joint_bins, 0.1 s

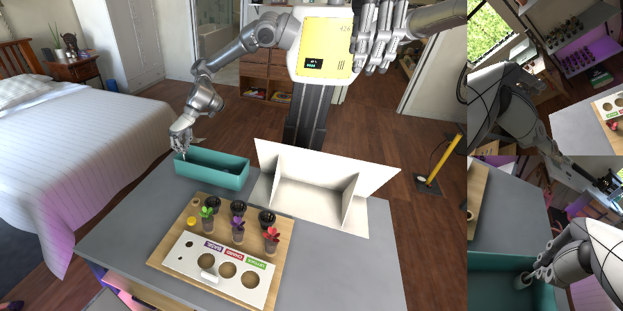R joints -19 56 -8 128 14 -77 73, 420 -518 116, 0 0 -100, 77 -64 0, 0, tips 17 44 134, 26 53 135, 7 57 135, -11 43 68. L joints 103 35 -62 94 71 -97 78, 674 -34 574, 0 0 -100, -100 0 0, 104, tips 9 10 133, 25 -112 135, 6 -113 135, -11 -113 131. Torso joints 917. Base. Camera 1154 -154 681, -78 -17 -60, -21 98 0

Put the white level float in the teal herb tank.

128 128 128 128 128 128 128 0 128 126 128 128 132 128 128 130 128 128 128 129 128 128 128 128 128 128 128 255 128 128 128 128 128 128 128 128 128 128 128 128 128 128 128 128
